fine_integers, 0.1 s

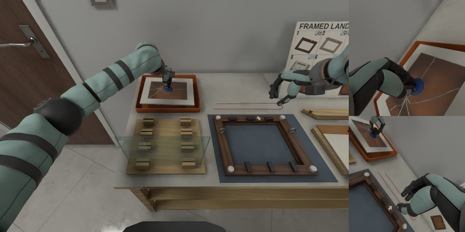R 478 -303 1022, -1 0 -100, 98 19 -1, 16, tips 13 25 104, 18 53 105, 3 54 105. L 677 29 911, -4 -7 -100, -95 30 1, 6, tips 12 -29 104, 18 -50 105, 3 -47 104. Base. Head 0 41. Camera 162 -1 1329, 63 0 -78, 0 -100 0
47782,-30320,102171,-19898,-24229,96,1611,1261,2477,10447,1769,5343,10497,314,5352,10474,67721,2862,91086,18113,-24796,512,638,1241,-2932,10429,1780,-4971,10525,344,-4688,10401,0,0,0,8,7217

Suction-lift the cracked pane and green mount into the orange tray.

47787,-30317,102171,-19900,-24232,107,1634,1275,2517,10421,1773,5360,10502,317,5359,10459,67975,2848,89005,18192,-24677,612,0,1409,-3928,10132,1713,-4066,10210,347,-4644,10386,1,10,0,11,7218
